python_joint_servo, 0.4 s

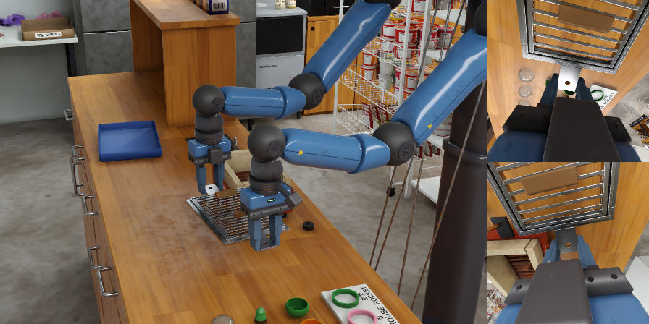R joints -13 45 60 0 -104 -77, 664 -77 131, 0 0 -100, 100 0 0, 36. L joints 0 41 66 0 -107 -90, 664 219 132, 0 0 -100, -100 0 0, 36. Torso joints 831. Base. Camera 1221 1280 839, -39 -83 -40, -90 43 0
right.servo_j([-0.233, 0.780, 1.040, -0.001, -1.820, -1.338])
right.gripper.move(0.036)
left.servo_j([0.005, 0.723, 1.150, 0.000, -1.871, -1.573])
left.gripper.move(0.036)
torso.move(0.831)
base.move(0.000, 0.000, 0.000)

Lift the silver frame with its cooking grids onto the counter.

right.servo_j([-0.234, 0.761, 0.852, -0.002, -1.611, -1.335])
right.gripper.move(0.000)
left.servo_j([0.004, 0.695, 0.976, 0.000, -1.667, -1.574])
left.gripper.move(0.026)
